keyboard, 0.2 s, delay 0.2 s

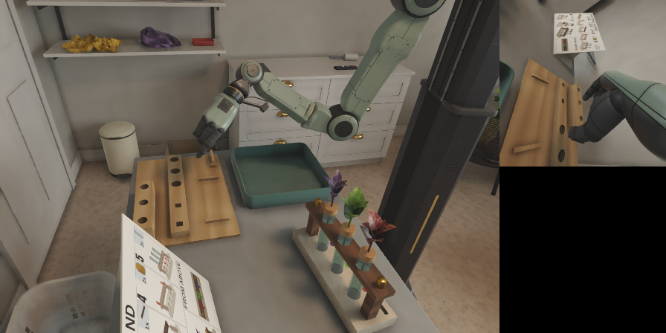R -115 495 829, -48 88 -4, -24 -18 -95, 49, tips 20 10 149, 19 102 150, 8 53 89, -14 49 79. Base. Camera 671, 2 56 83, 100 -3 0

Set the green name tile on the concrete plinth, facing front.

> a4 f19 w34 i3 q7 j2 x1
